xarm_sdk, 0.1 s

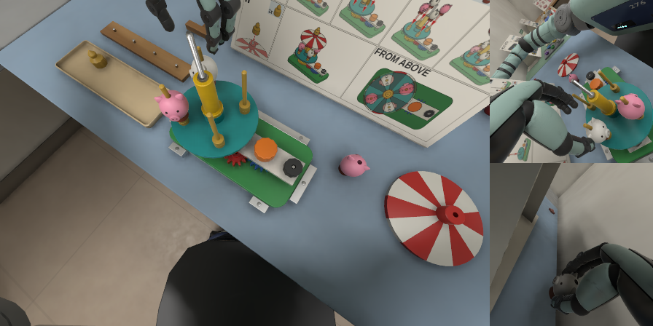R 682 -354 66, 29 19 -94, 73 60 34, 28, tips 13 17 105, 20 56 105, 5 58 106. L 486 62 156, 0 0 -100, 42 91 0, 47, tips 13 -9 105, 20 -68 106, 6 -69 105. Base. Head 1 46. Camera 296 0 290, 29 1 -96, 1 -100 -1
right.set_servo_cartesian([682.1, -354.0, 66.2, 160.0, 1.9, 128.7])
right.set_gripper_position(295)
right.move_thumb(12.8, 16.6, 104.8)
right.move_index(20.3, 56.3, 105.0)
right.move_middle(5.3, 58.1, 105.5)
left.set_servo_cartesian([485.9, 61.6, 156.1, -179.8, -0.1, 155.3])
left.set_gripper_position(493)
left.move_thumb(12.9, -9.5, 104.5)
left.move_index(20.5, -68.4, 105.6)
left.move_middle(5.8, -69.2, 105.1)
base.move(0.0, 0.0, 0.0)
head.move(1.0, 46.0)

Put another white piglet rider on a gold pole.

right.set_servo_cartesian([674.1, -365.7, 75.6, 160.4, 3.4, 128.7])
right.set_gripper_position(141)
right.move_thumb(12.9, 25.3, 103.5)
right.move_index(19.9, 53.2, 104.3)
right.move_middle(5.0, 53.7, 104.0)
left.move_thumb(13.0, -9.6, 104.5)
left.move_index(20.5, -68.6, 105.7)
left.move_middle(5.8, -69.3, 105.0)
